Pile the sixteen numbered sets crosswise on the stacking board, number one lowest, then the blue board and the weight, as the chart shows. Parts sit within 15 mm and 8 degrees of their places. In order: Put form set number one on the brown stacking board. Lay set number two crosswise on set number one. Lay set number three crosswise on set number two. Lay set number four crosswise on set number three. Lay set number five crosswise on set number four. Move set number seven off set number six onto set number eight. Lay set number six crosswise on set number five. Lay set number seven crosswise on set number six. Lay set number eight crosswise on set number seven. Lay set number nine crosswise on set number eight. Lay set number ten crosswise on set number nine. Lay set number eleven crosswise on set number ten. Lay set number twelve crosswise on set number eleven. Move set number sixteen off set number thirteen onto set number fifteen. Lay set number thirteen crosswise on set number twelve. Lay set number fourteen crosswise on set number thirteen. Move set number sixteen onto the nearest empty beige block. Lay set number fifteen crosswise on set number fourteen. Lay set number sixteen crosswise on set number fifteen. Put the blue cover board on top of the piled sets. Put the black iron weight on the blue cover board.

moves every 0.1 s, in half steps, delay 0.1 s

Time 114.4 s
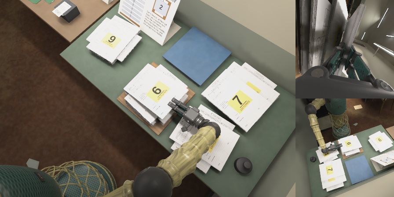C569 R516760340427515566487401509011e493667244

R500514498494500498500
R498508498489500491500
R498500500487500485500
R498500500487500483514
R498502500487500485500
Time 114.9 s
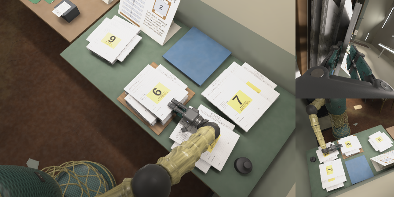C569 R516763339428524565483403516023e491666246

R498504500487500485500
R496504502487500485500
R494504502485500483507
R492506506483500479500e465466526
R494508506481500477500e463466528
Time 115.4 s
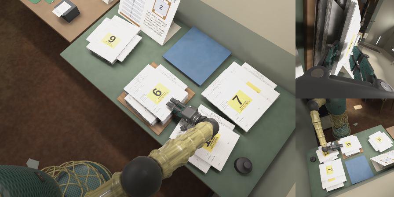C569 R516765339432540561471408527041e484658252

R502506498487500485500
R511500489
R515502485
R517500485
R515498485
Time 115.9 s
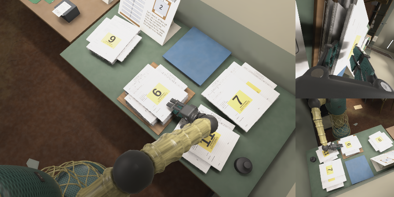C569 R517766338437554556460416536045e480654254

R515496485
R523494477
R534488468498500500516
R538464466e509488473
R532442470e504476470
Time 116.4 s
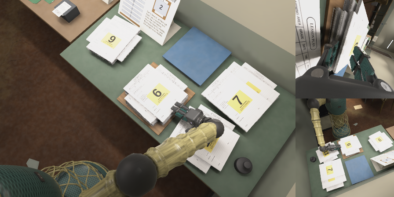C569 R522766333438554556460416536045e482654252

R517456483
hold
R498502502
R500502500
hold
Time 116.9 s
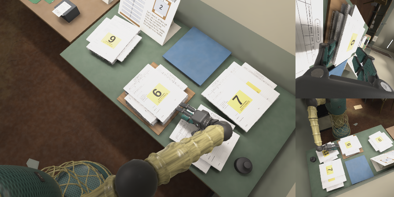C569 R528757329438555556460416537061e483651248

hold
R498500504
hold
hold
hold
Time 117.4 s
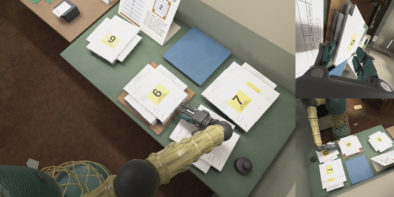C569 R528757329438555556460416537061e483651248

hold
R521484485500514500500
R543472472500528500500
R546468463502534500500
R540472468502536500500e497458452
R535478474500536500500e493456454
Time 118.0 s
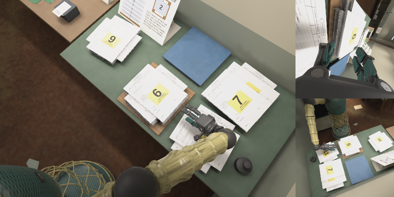C569 R535753323448554566467416543061e483646242

R529482478498536498500e490458462
R523484483498536498500
R521484483500536500500
R521486485500538500500
R519490489500538500500
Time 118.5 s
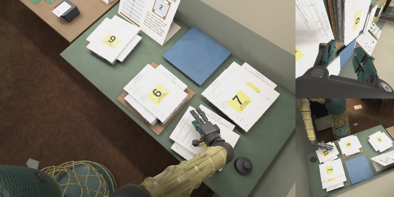C569 R543749318471555578481416551061e480635232

R516490493500536498500
R516490497500536498500e485472477
R514492501500536500500e485476481
R514494503500536500500e485478487
R516496507500536500500e486482493
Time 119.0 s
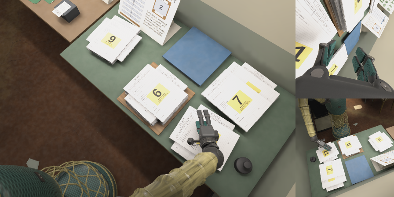C569 R548746316499554584500416554061e476627226

R517496509500536500500e486484497
R519498513498536500500e484488509
R521500515498538500500e479490527
R523502519500538498500
R525504525500536498500
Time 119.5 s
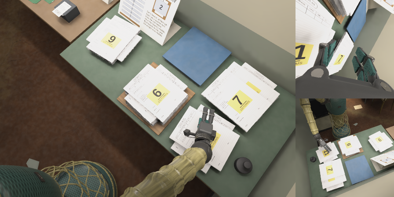C569 R554745318530555578521416551061e472623227

R532508528500536500500
R538510532500536500500
R544514534500534498500
R546514536500530498500
R540514528500520498500
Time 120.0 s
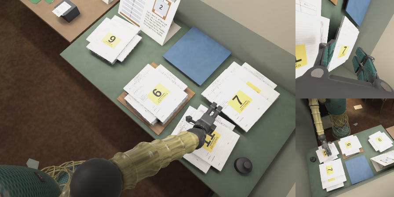C569 R564748325554555564536417541061e462627249

R533512516e496530540
R520506507e501518522
R508500502500502498500e499506510
Re496502504
hold
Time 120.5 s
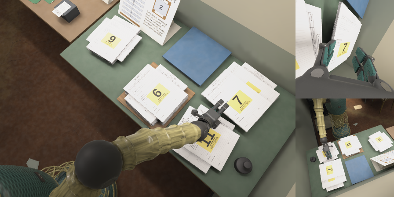C569 R571751329560555558540416538061e461633259

hold
hold
R502500498
R502500498
hold
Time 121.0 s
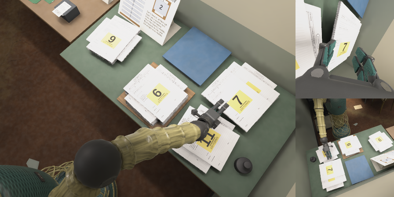C569 R571751329560555558539416538061e461633259

R498500502
hold
hold
R507538490508500492478
R517574479515498485470e511572561
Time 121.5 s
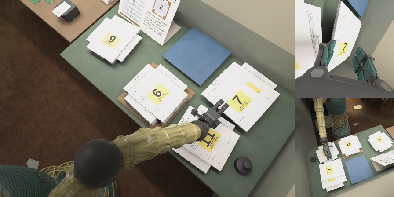C569 R571751329560555558539416538061e461633259

R526582493515498485500
R531560508509500489500
R529538518
R528522529
R526516529
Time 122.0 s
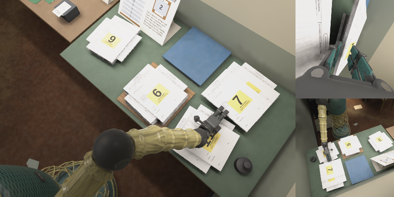C569 R578767329565543563531410530031e466651269

R521514521
R511506509e502516508
hold
hold
R500498500502500500469
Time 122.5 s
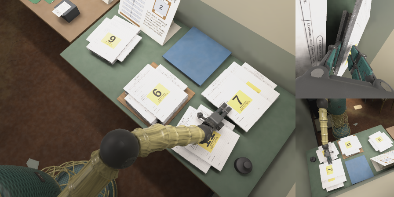C569 R583771333565543563531410530031e469656271

hold
R500500498500500500500
R498498500
R498498500
R498488500502500498500
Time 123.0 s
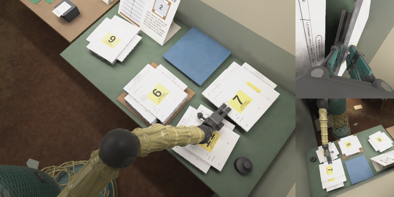C569 R583770333565541564530409529021e469657271

R496476498508500494500
R496464498509500489500
R494456496511500487500e484488509
R494452496515500485500e485492511
R494456494515500483500
